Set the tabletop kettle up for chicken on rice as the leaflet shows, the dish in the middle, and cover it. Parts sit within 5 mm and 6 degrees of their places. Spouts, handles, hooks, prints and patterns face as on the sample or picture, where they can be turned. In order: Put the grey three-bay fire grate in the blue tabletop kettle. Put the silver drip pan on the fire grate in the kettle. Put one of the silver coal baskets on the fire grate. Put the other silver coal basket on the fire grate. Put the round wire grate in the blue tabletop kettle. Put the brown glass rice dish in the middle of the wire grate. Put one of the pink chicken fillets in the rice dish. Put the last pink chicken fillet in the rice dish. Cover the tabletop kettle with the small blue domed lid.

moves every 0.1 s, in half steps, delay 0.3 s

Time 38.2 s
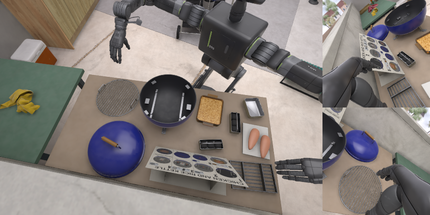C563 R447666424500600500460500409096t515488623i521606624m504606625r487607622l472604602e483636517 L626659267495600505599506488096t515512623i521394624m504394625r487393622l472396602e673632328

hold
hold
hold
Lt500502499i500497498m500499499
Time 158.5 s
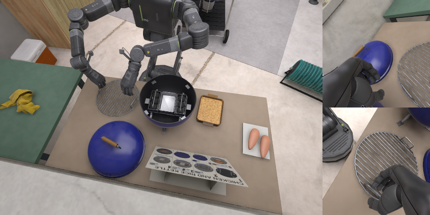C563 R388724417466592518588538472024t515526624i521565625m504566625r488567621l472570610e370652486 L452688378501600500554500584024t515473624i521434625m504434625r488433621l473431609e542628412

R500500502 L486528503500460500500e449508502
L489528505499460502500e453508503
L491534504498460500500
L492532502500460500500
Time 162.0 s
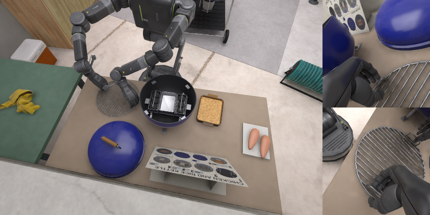C563 R388733417466592518588538471024t515528624i521567625m504566625r488567621l472570610e371658485 L446733379500600500438500579024t515473624i521434625m504434625r488433621l473431609e502659420

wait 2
Rt500505500i500495500m500495500r500496500l500494500 Lt500495500i500504500m500505500r500505500l500505500
hold
Ri500495500m500495500r500496500l501494500 Li500504500m500505500r500505500l500505500
Rt500504500i500495500m500495500r500496500l501493499 Lt500496500i500504500m500505500r500505500l500505500
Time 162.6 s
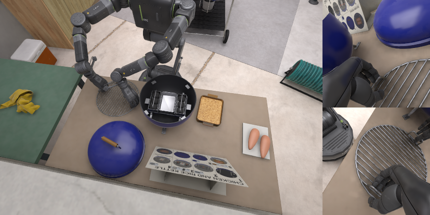C563 R388734417466592518588538471022t515528624i521566625m504565625r488567621l472568610e372658485 L446734379500600500438500579022t515472624i521434625m504435625r488434621l473432609e502659420

Rt500504500i500495500m500495500r500496500l500494500 Li500504500m500505500r500505500l500505500
Rt500504500i500495500m500495500r500496500l500494500 Lt500496500i500505500m500505500r500505500l500505500
Rt500504500i500494500m500495500r500496500l500495500 Lt500496500i500499500m500505500r500505500l500505500
Rt500504500i500494500m500495500r500496500l500495500 Lt500496500m500505500r500505500l500505500
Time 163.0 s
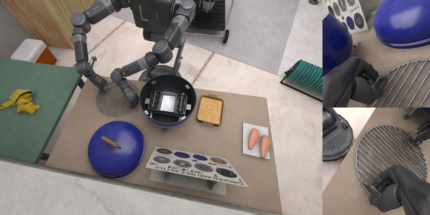C563 R388734417466592518588538471011t515534624i521560626m504559625r488562621l473560609e372658485 L446734379500600500438500579012t515467624i521439625m504441625r488440622l473438609e502659420

Rt500504500i500499500m500495500r500496500 Lt500496500m500505500r500505500l500505500
Rt500504500i500500499r500496500 Lt500496500
Ri500498499m499500500r500495500 Lt500496500
Rt500507498i499491498m500499499r500492500l500496500 Lt500499500i500501500
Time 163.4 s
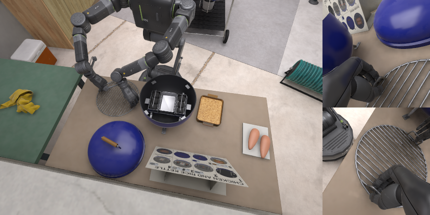C563 R389734417466592518588538471001t515538624i521556627m504553625r488557621l472554610e372658485 L446734379500600500438500579004t515462624i521439625m504447625r488446622l473445609e502659420

Rt502516492i499486495m500496497 Lt500493497i500505498m500503498r500501500
Rt503525486i498481492m501493496r501496498 Lt502482492i500512496m500506497
Rt502520490i499485493m501495497r501496498 Lt503472486i500516494m501508496
Rt501517493i499487495l501499499 Lt503474486i499515494m501509496r500501500l500502500
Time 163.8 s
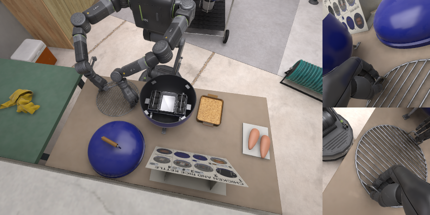C563 R388734417466592518588538471000t516543624i521554626m504550625r487550622l472550610e372658485 L446734379500600500438500579000t516458624i521440625m504450625r488449622l473447609e502659420

Rt502516493m500497499r500498499 Lt501478488i499515494
R502494501r500498499 L504494499r500501500
R502484501t502519490i497484493m500496498r501497499 L504484499t502479488
R500474502t502521489i497482492e496480501 L504472499
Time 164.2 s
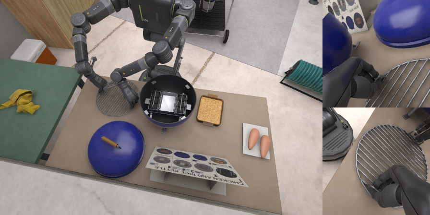C563 R388734417466592518588538471000t516545623i522554626m505549624r487549622l472549609e372658485 L446734380500600500438500579000t517451621i521442624m505454624r488450622l472448609e502660420

R500466502t503523487i498481491m500495497r501496498 L502466501
R500468502t503524487i500480491 L502468501
R502478501 L502478501
Lm500505497
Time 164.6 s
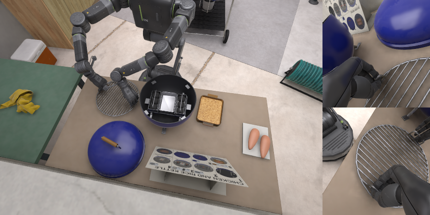C563 R388731417466592518588538471000t516546622i520554626m504548624r488549622l472549609e371655485 L446731379500600500438500579000t517451621i521442624m504454624r488451622l473449609e503657419

Rm501495497
R500498502500502500500i501480491
hold
R500488502r500497499 L502488501
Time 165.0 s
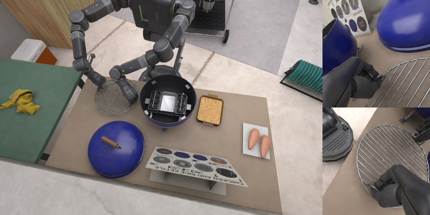C563 R389728417465592518588538472000t515546622i518554626m504548623r488549621l471550609e371654486 L446728379500600500438500579000t517450621i521442624m504455623r488451622l473449609e504656419

R500472502 L500472502
R502450508500508500500 L493450496500506500500
R506432523500520500500r501496498 L480432486500518500500
R509424535500532500500 L464424478500530502500
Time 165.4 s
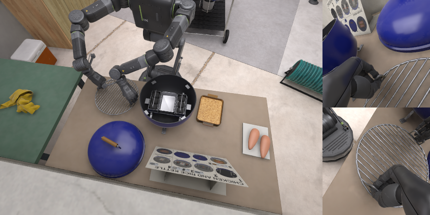C563 R388727417466592518588538471000t515546622i521554626m504548623r487549622l472550609e370653486 L446727379500600500438500579000t517450621i521442624m504455623r488451622l473449609e504655419

R512424542500538500500e471454548 L453424475500538502500e487456505
R514426542500542500500 L447428476500542500500e483468508
R518428541500542500500l502499500 L443428477500542500500e482488511
R526432539502542500500 L446432482500542500500e485506508
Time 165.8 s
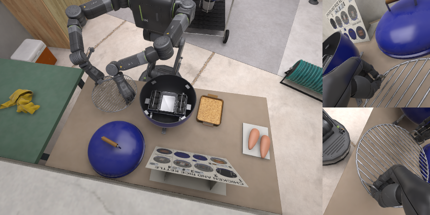C563 R389714422469592523582538458000t516546622i521554626m504548623r487549622l472550609e365646493 L441714376500600500450499587000t517450621i521442624m504455623r488451622l473449609e503648419

R538438538502542500500l502498499 L455440486500542502500e495504503
R555454540502542501500l501498499 L472456495500542502500
R576468541500542502500 L491470504499540502500
R582474542500540500500 L499474513498538500500
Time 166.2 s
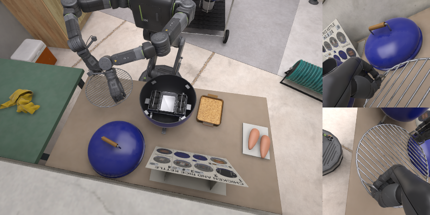C563 R394700431477592531567539437000t516546622i521554626m504548623r487549622l472550610e361638502 L429700372500600501477499597000t517450621i521442624m504455623r488451622l473449609e500646420

R578460541500542498500 L489462515500540500500i499515494
R567444537502542500500 L473444517500542502500
R557434531502542500500e509458502 L462434520500542502500
R547440525500538500500e509456504 L464440519500536500500m501503498
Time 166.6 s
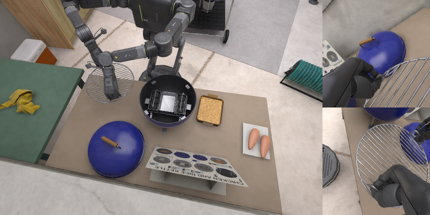C563 R410692440487592537544539419000t516546622i521554626m504548623r487548622l472549609e361633505 L426693373501600501509499600000t517450621i521442624m504455623r488451622l473449609e505644418

R535452518500530500500 L471452515500528500500
R523470511502518500500 L482470511500518500500
R512484505 L493484506
R505494503500504500500
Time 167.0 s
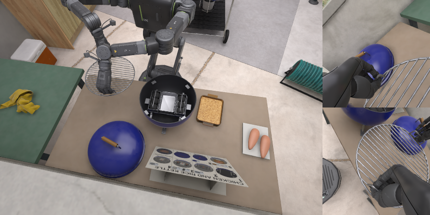C563 R419682445496592539524539411000t516546622i521553626m504548623r487548622l472549609e362625506 L419683376501600501531499595000t517450621i522442624m504455623r488451622l473449609e504640419

hold
hold
hold
Ri499480491
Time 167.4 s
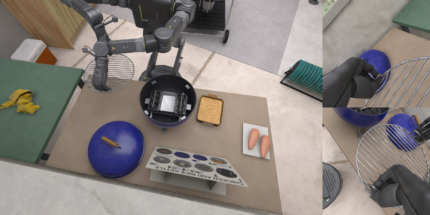C563 R421679446498592540519540410000t516546622i521553626m504548623r487548622l472549609e363624506 L417680377501600501537499593000t517450621i522442624m504455623r488451622l473449609e503639419

B500502500
B500508498
B500516496
B500524494
L508496498 B500532493
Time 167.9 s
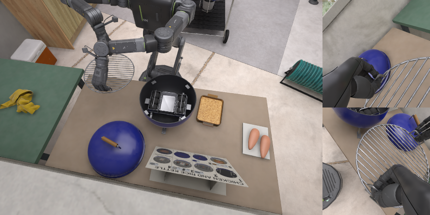C563 R422679445499592540519540410000t515546622i519554626m504548623r487548622l472550609e364624505 L418680377501600501537499593000t517450621i522442624m504455623r488451622l473449609e504639418

Li498516494 B500539491
Lm501503499 B500546489
B501552488
Li499516493 B501557486
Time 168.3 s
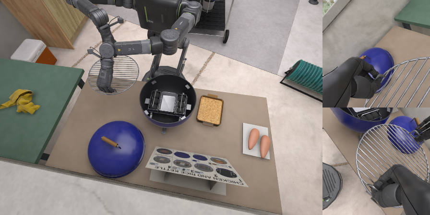C563 R433679442499592540517540410000t515546622i519554626m504548623r487548622l472550609e376624503 L427680373501600501539499592000t517450621i522442625m504455623r488451622l473449609e515639413

B501561485
Lm500505497 B500564485
B500568484
B501569484
